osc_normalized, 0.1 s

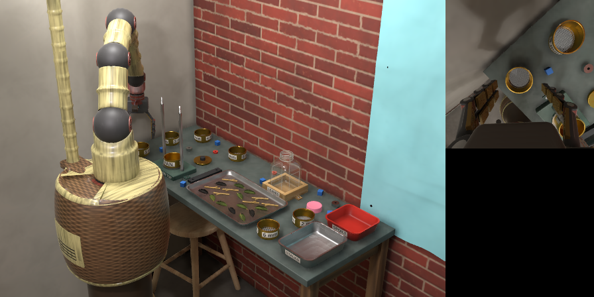R 455 461 855, 0 1 -100, 75 -66 0, 102. Base. Camera -989 -1632 2046, 61 65 -45, 73 -68 0

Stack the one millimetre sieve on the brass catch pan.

[0.006, 0.006, -0.052, 0.000, 0.000, 0.000, -0.55, 0.000, 0.000, 0.000]
